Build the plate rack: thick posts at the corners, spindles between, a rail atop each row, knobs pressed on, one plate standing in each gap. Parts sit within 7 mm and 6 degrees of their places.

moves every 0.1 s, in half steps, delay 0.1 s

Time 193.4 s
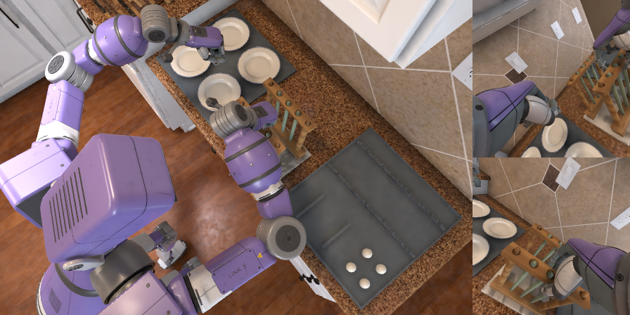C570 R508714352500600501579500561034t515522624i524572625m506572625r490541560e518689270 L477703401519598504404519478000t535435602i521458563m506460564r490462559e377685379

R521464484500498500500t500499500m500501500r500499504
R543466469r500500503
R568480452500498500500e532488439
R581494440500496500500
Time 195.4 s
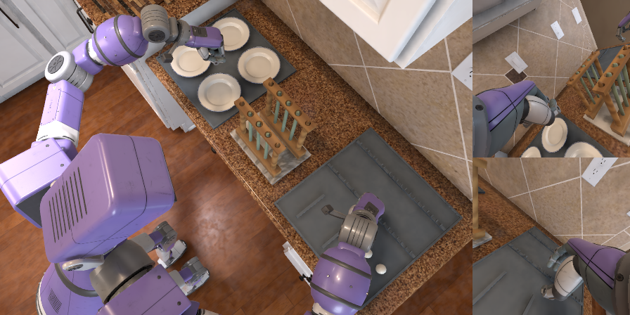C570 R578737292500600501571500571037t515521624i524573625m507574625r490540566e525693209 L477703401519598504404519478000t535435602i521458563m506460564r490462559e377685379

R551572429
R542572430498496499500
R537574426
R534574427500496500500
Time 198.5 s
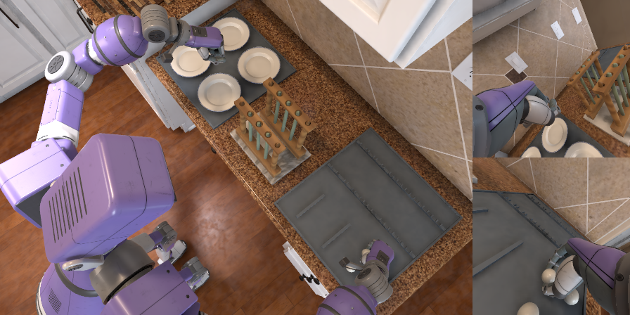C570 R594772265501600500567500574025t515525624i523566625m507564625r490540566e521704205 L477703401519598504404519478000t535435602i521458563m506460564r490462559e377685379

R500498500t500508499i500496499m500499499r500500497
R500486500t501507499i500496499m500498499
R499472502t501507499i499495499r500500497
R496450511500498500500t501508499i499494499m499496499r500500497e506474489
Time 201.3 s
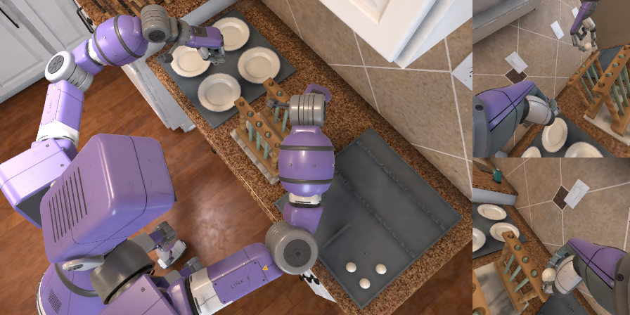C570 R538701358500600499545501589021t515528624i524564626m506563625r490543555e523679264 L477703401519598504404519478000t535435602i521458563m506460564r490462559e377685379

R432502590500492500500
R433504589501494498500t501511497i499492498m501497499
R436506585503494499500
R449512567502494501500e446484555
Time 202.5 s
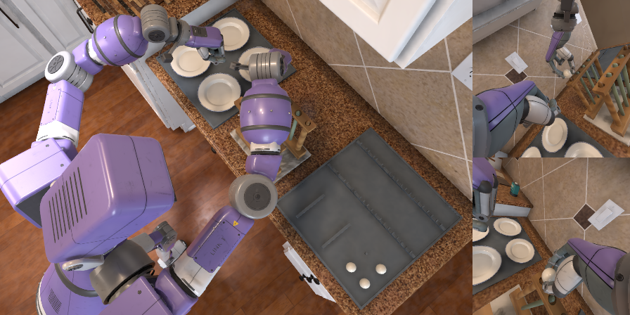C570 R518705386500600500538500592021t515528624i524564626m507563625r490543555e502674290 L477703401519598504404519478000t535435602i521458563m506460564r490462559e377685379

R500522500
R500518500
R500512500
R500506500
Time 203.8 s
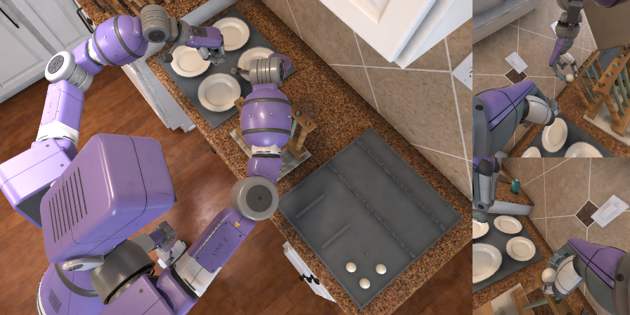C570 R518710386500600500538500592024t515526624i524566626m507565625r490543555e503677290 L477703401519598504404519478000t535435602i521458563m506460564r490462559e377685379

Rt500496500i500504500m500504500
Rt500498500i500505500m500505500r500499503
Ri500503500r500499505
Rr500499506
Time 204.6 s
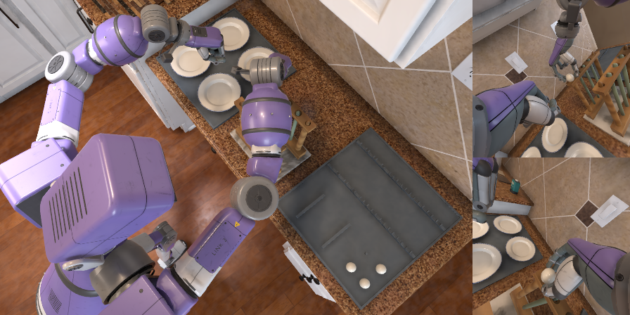C570 R518709386500600500538500592033t515523624i524571626m507571625r490541564e503676290 L477703401519598504404519478000t535435602i521458563m506460564r490462559e377685379

R532466456500504500500m499500500
R552480431499506502500
R564494415499506502500 L503500499
R571500408500506500500e564514415 L508502496
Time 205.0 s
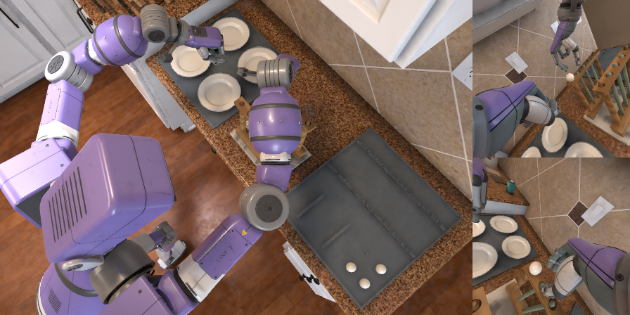C570 R524702377500600500540500591033t515523624i524571626m506571625r490540566e510675283 L477703401519598504404519478000t535435602i521458563m506460564r490462559e377685379

R571500408500506500500e555510416 L515502493
R569502408499506502500e547510417 L525502490
R568502410499506502500 L532504488501500498500
R571500406500508500500 L536506487
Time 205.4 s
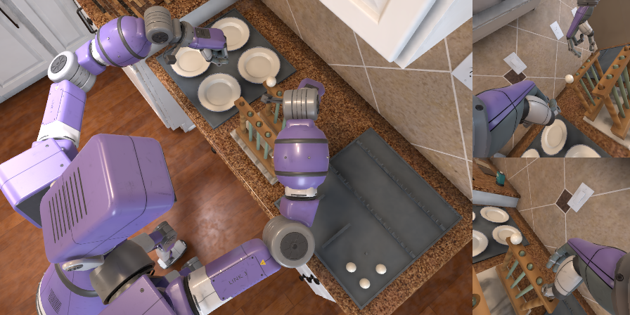C570 R539702358500600500544500590033t515523624i524571626m506571625r490540566e522678265 L480703399519598504404519478000t535435602i521458563m506460564r490462559e380686379

R569502408498506499500 L537506486501500498500
R564506410497506501500 L535504485
R561516413499506502500t500497500i500502499m500502500 L534506487501500498500
R559532413500508500500e512516419 L537506486
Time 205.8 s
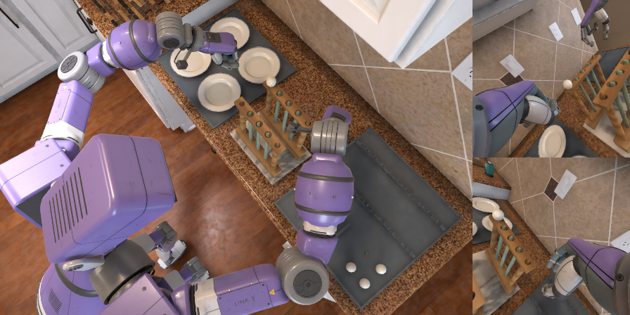C570 R553703338500600500549500587033t515523624i524571626m506571625r490540566e528681248 L488704397520598505405520478000t535435602i521458563m506460564r490462559e386687379

R554548415500508500500i500502500e507518420 L537506486
R548560417500506500500 L535504485501500498500
R546568419500506500500 L535506485
R543568420498506499500 L535506485
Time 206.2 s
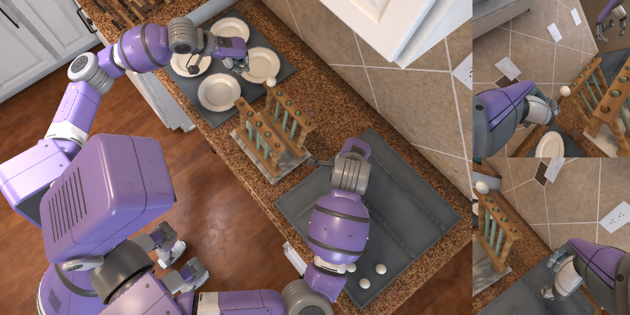C570 R565712320500600501553499585038t514520624i524573626m506573625r490540566e530685231 L496705394521598505405521478000t535435602i521458563m506460564r490462559e392687379

R544570418497508501500 L537504486501500498500
R543568422499508502500 L537504486
R543570420500506500500 L536506487501500498500
R542572417500506500500 L537506486
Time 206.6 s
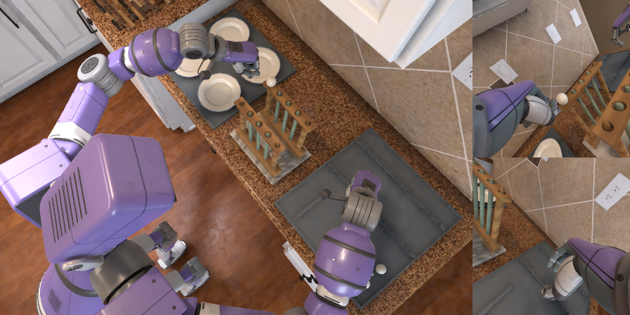C570 R574726303500600500558500582038t514520624i524573626m506573625r490540566e528691217 L503706391522598505405522478000t535435602i521458563m506460564r490462559e399688378

R538570418500506500500 L535504485501500498500
R529568417500508500500e481502445 L535504485
R518566413500508500500 L534504487501500498500
R505566408500508500500 L529504489
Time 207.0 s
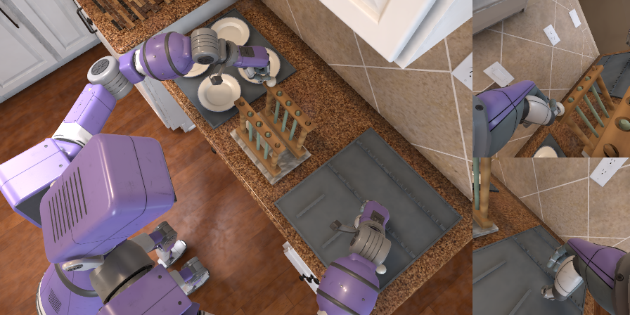C570 R581741286500600500561500579038t514520624i524573626m506573625r490540566e524693206 L511708388523597505405523478000t535435602i521458563m506460564r490462559e406689376

R496568405500506500500 L520504492501500498500
R491566406500506500500 L510502495
R491562412500506500500
R492552427500506500500
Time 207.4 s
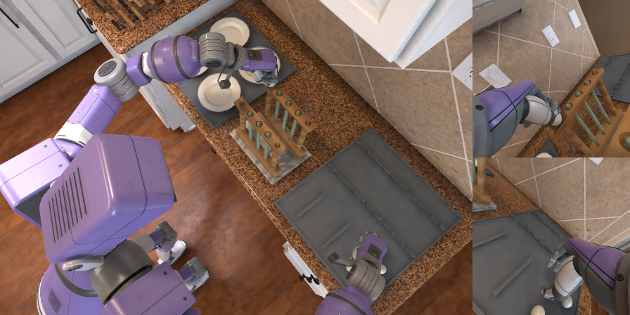C570 R582755266500600500565500576038t514520624i524573626m506573625r490540566e519692193 L516708386524597505405524479000t535435602i521458563m506460564r490462559e410689375

R495538447
R497520471500502500500
hold
hold
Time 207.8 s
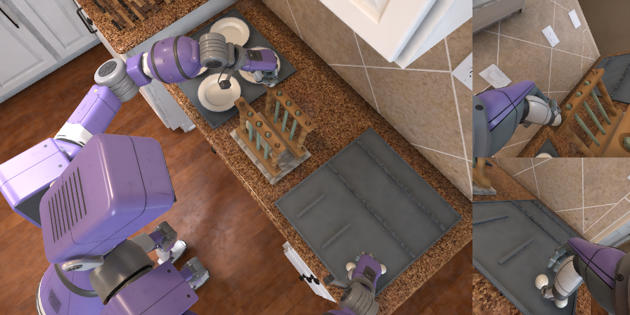C570 R580764254500600500567500574038t514520624i524573626m506573625r490540566e515690187 L516708386524597506405524479000t535435602i521458563m506460564r490462559e410689375

hold
hold
R500506500 L500506500
R500512500 L500516500
R499520502 L500528500
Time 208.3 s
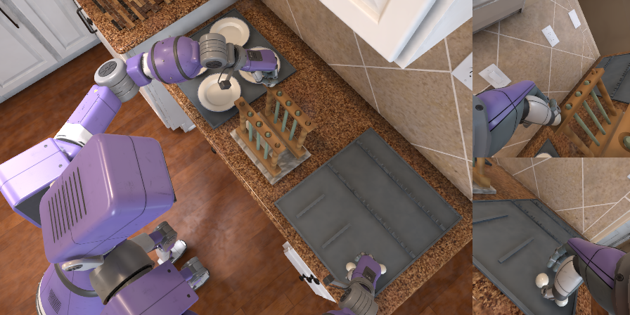C570 R580765254500600500567500574038t514520624i524573626m506573625r490540566e515690187 L516709386524597506405524479000t535435602i521458563m506460564r490462559e410689375

R499524502 L501534498e494510500
R500526500 L501538496
R500526500 L502536494
R499524502 L500544494
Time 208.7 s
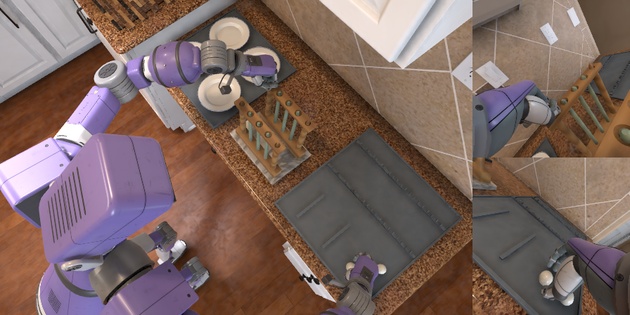C570 R580769254500600500567500574038t514520624i524573626m506573625r490540566e516692188 L516714385525597506406526479000t535435602i521458563m506459563r490462559e409691375

R501518503 L499548496m499501501
L501550498
hold
R503502503 Lt499500500m500501502
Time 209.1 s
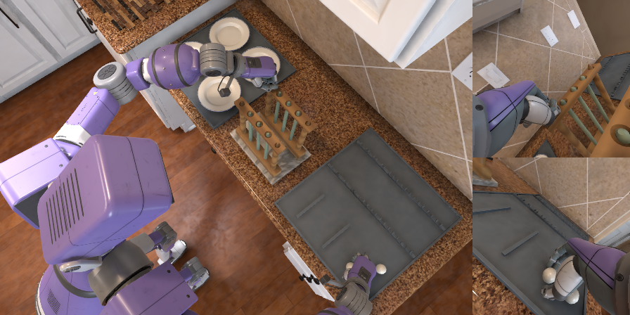C570 R580772254500600500567500574038t514520624i524573626m506573625r490540566e516694189 L516714385527596507406528479000t535435602i521458563m505459562r490462559e408693375

Rt501505500i500494500m500495500 Lm500501503
hold
Rt500505500i500494500m500495500
Rt500504500i500494500m500495500 Lm500502504
Rt500504500i500494500m500495500
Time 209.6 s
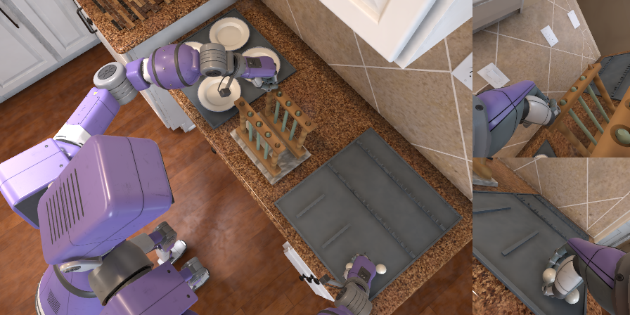C570 R580772254500600500567500574027t515525624i524567626m506568625r490540566e516694189 L516714385527596507406528479000t535435602i521458563m505459562r490462559e408693375

Rt500504500i500498500m500495500
Rt500502499i499497499m500499499 Lt499499500
Rt501506498i499495498m500498498r500500499
Rt501510498i499493498m500496498r500500497
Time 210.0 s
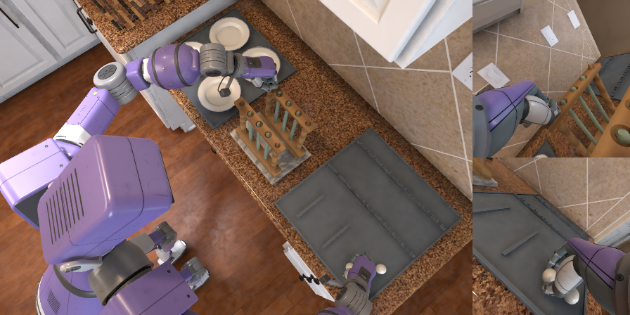C570 R580772254500600500567500574024t515526624i524565626m506565626r490540566e516694189 L516714385527596507406528479000t535435602i521458563m505460563r490462559e408693375

Rt501507499i499495499m500497499 Lm500500504
R504494501r500500497 L500538500
R504482501t501507498r500500497 L500518500t498499500
R503464510i499494498 L495492502
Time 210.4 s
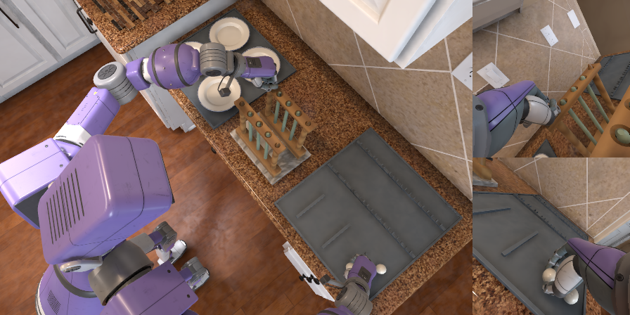C570 R580771254500600500567500574022t515527624i524565626m506565625r490540562e516694189 L516714385526596507406527479000t535434602i521457563m505460564r490462559e408692375

R503446520498498499500r500500497 L485460505
R505436540500496500500 L463442514497500501500i500501500m500500501
R507428564500496500500i499495499r500501497 L432456529499500504500t500500499m500499498
R508428579499494502500 L409482540t501500499m500499497e426486518
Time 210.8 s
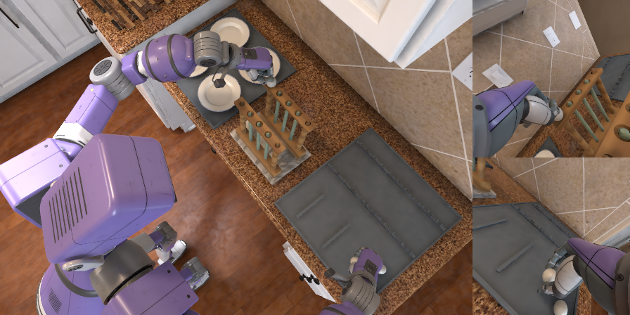C570 R581760260500600500566500575022t515527624i524564625m506565625r490540559e516691189 L510706387524597505405524478000t534435602i521458563m505460567r490462559e406689376

R510428584500494500500e528502552 L401490546499500504500e412488515
R509428584500494500500r500501499 L397492546499500504500
R503430582500494500500 L398494542499502504500
R493432580500494500500 L408496539498500506500
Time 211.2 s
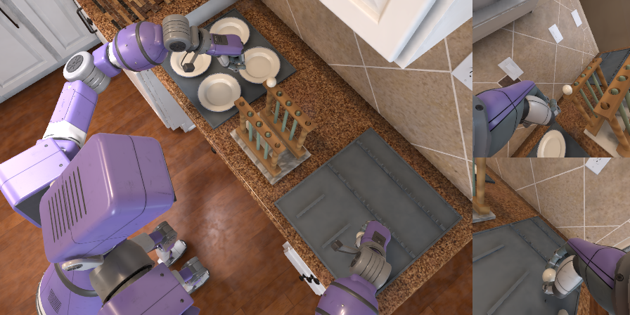C570 R583744278500600500563500578022t515527624i524564626m506565625r490542557e522692199 L489704396521598505405522478000t535435602i521458563m505459564r490462559e389687379

R477434577500494500500 L427496531
R460438571500494500500 L457498519
R446440570500492500500 L482500509
R437442569500492500500 L497500501
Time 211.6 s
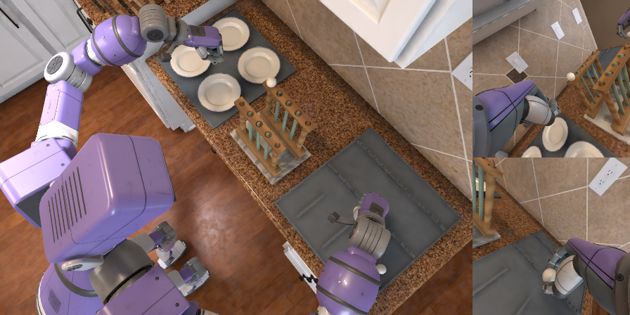C570 R577730294500600500559500581022t515527624i524564626m506565625r490542557e526691209 L476703402519598504404520478000t535435602i521458563m505459564r490462559e376686378

R435442568500494500500t500508498i499494498m500497499r500501499e511486536
R434442566500494500500t500509498e511482540
R434440568500494500500e510482548
R434442568500494500500t501510498m500496499e510482556
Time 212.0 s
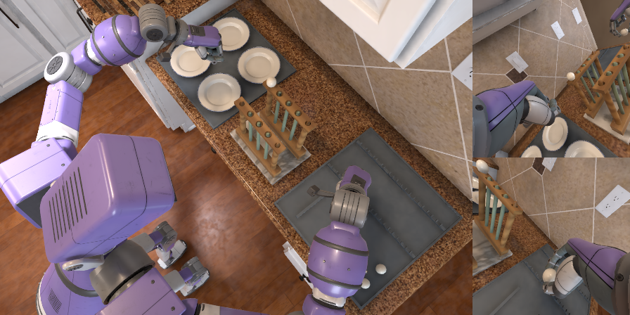C570 R563717308500600500555500583022t514527624i524564625m506565625r490543556e528688217 L476703402519598504404519478000t535435602i521458563m505459564r490462559e376686379

R434444568501494503500e508480560
R431448569501492503500
R431452569500492500500t501508498m500497499
R427464569500494500500t501507499i499495499m500498499
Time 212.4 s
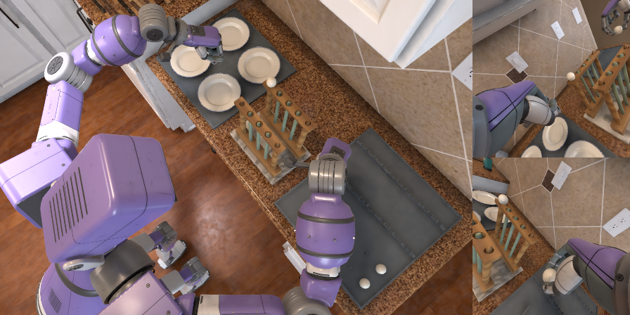C570 R548706323500600500551500586022t514527624i524564625m506565625r490543556e530684230 L476703402519598504404519478000t535435602i521458563m505459564r490462559e376686379

R423478568500494500500
R418488571500494500500
R418496571500494500500e487490567
R413502571500494500500
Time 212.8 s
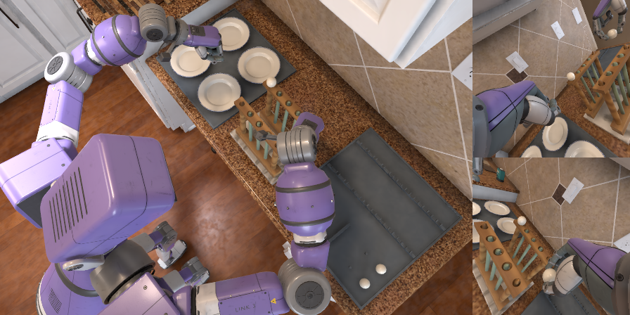C570 R532701337500600500547500588022t514527624i524564626m506565625r490543556e529682245 L476703402519598504404519478000t535435602i521458563m505459564r490462559e376686379

R413502571502494501500
R414502569502492501500
R413500571500492500500 L500500500
R416504570500494500500
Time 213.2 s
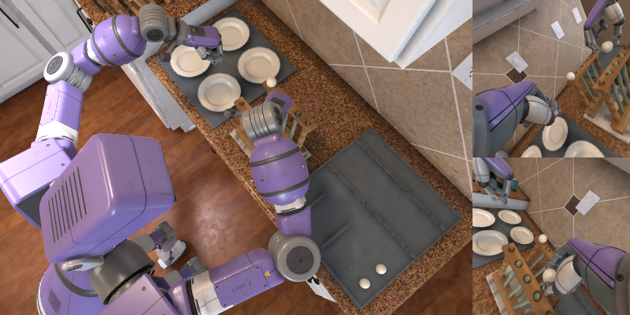C570 R514701352500600500543500590022t514527624i524564626m506565625r490543556e524681260 L476703402519598504404519478000t535435602i521458563m505459564r490462559e376686378

R420506569500494500500e459490573
R430510564502494501500e460492564
R452512551502496501500e469496546
R472512532
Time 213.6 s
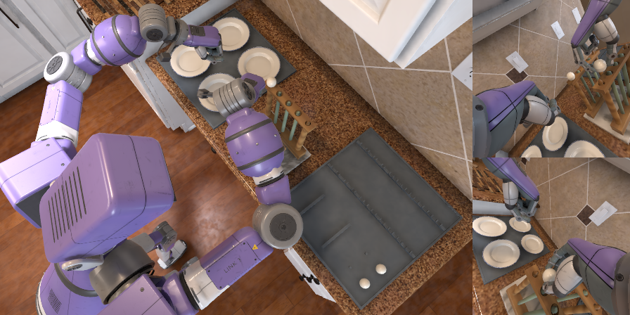C570 R498703366500600500539500592022t514527624i524564626m506565625r490543556e516679276 L476703402519598504404519478000t535435602i521458563m505459564r490462559e376686378

R488506515
hold
Rt502508498
hold
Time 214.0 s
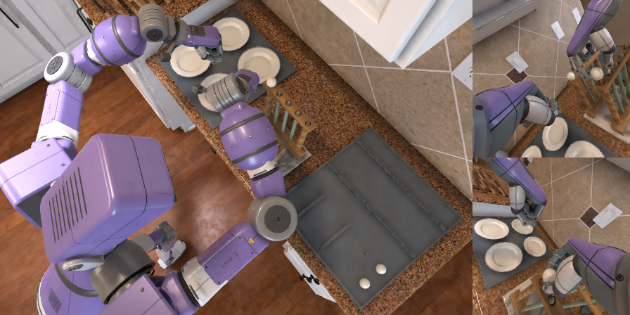C570 R495704369500600500539500592022t514527624i524564626m506565625r490543556e513679280 L476703402519598504404519478000t535435602i521458563m505459564r490462559e376686379

R498504499
R496512499
R499518497
R501522498
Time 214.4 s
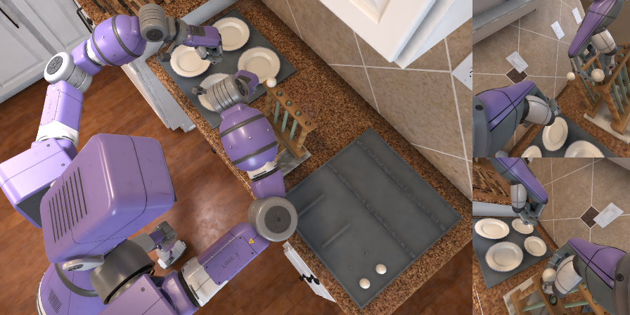C570 R495706369499600500539500592022t515527624i524565626m506565625r490543556e513680279 L476703402519598504404519478000t535435602i521458563m505459564r490462559e376686379

R500520500
R500516500
R500510500
hold
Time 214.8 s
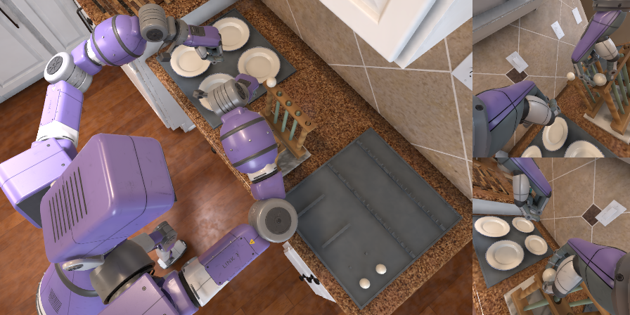C570 R495709369499600500539500592022t515527624i524565626m506565625r490543556e513682279 L476703402519598504404519478000t535435602i521458563m505459564r490462559e376686379

R500502500
hold
hold
hold
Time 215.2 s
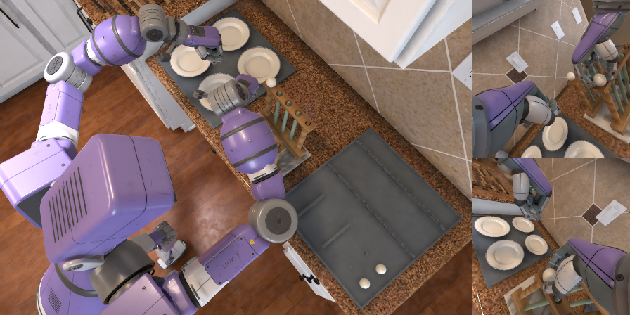C570 R495710369499600500539500592022t515528624i524565626m506565625r490543556e513682279 L476703402519598504404519478000t535435602i521458563m505459564r490462559e376686379

Rt500505499i500496499
Rt500502500i500499500m500499500
Rt500499500i500501500m500501500
Rt500499500m500502500
Rt500498500i500502500m500502500
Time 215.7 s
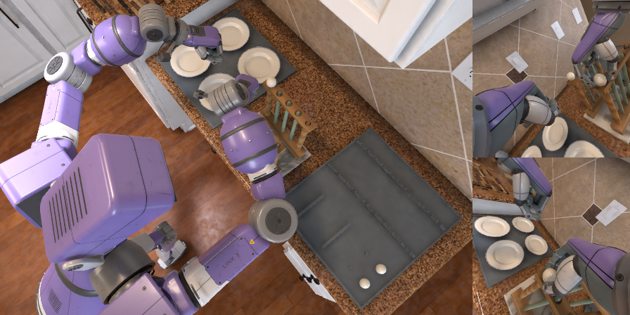C570 R495710369499600500539500592024t515527624i524565626m506565625r490543556e513683279 L476703402519598504404519478000t535435602i521458563m505459564r490462559e376686379

Rt500498500i500503500m500503500
Rt500496500i500504500m500504500
Rt500498500i500504500r500498504
Rr500499505
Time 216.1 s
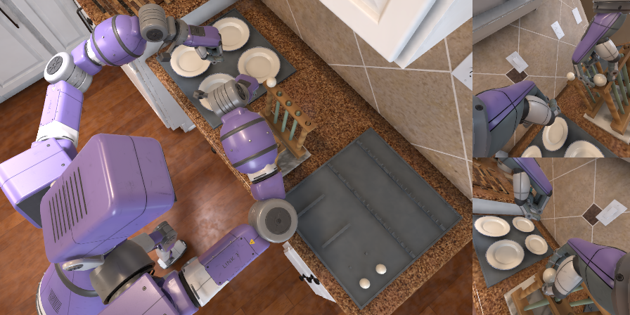C570 R495710369499600500539500592029t515524624i524569626m506569625r490543556e513683279 L476703402519598504404519478000t535435602i521458563m505459564r490462559e376686379

Rr500499505
R500496500r500499506
R500484500i500500499
R503472497r500499504
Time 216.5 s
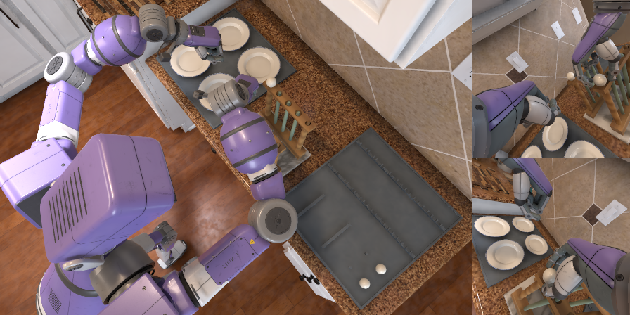C570 R495710369499600500539500592033t515523624i524571626m506571625r490541562e513682279 L476703402519598504404519478000t535435602i521458563m505459564r490462559e376686379

R519466483
R540468465500502500500
R562478446500504500500
R577492432498506499500e543502428
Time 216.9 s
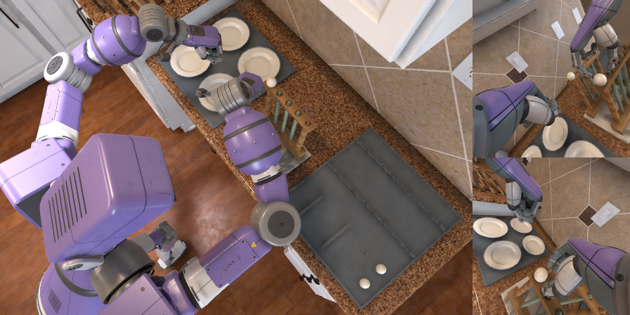C570 R499703366500600500539500592033t515523624i524571625m506571625r490540566e516680276 L476703402519598504404519478000t535435602i521458563m505459564r490462559e376686379

R583500428498506499500e542502424 L505502493
R586500424500506500500e540502419 L507502486
R584502424500506500500 L513506475e504498501
R581498427500506500500 L517502470501500498500
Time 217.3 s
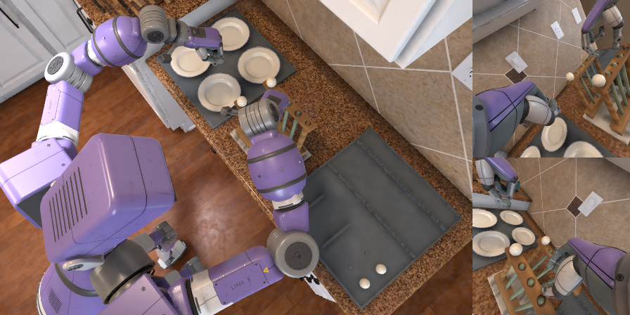C570 R516703351500600500543500590033t515523624i524571625m506571625r490540566e524681260 L477704400519598504404519478000t535435602i521458563m505459564r490462559e376686379

R583500428498506499500 L518506468
R583502428497506501500 L518508466
R584504426500508500500 L519506464501502498500
R581510427500508500500t500497500i500502500m500503500 L518506466
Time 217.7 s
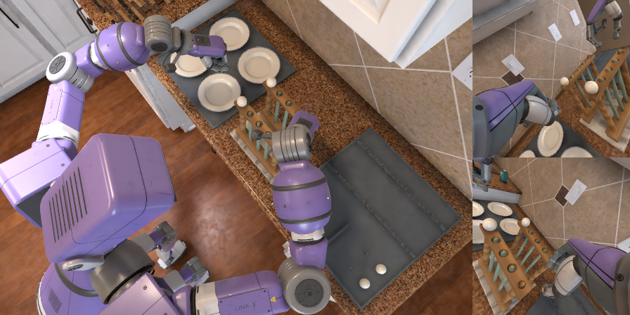C570 R534702335500600500547500588033t515523624i524571625m506571625r490540566e529682244 L480704393520598504405520478000t535435602i521458563m505459564r490462559e378686379

R579520426500506500500 L518506466
R573530431500506500500 L518506466
R571544432500506500500e496512433 L518506466501500498500
R569554431500506500500e494512434 L518506466
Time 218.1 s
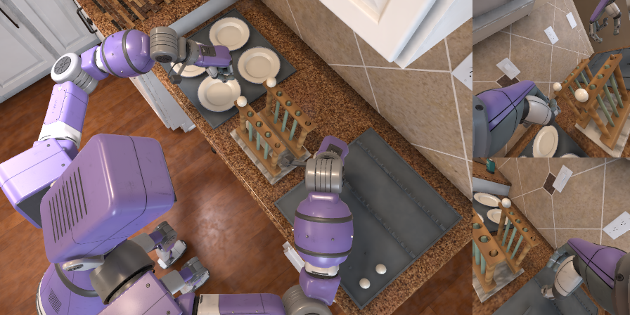C570 R550706320500600500551500586037t514521624i524573625m506573625r490540566e530685229 L484706386521598505405521479000t535435602i521458563m505459564r490462559e380688379

R567560430500506500500 L518506466499500497500
R565562430498508499500 L519506464
R567560430498508499500 L519506464501500498500
R564560434500506500500 L518506466
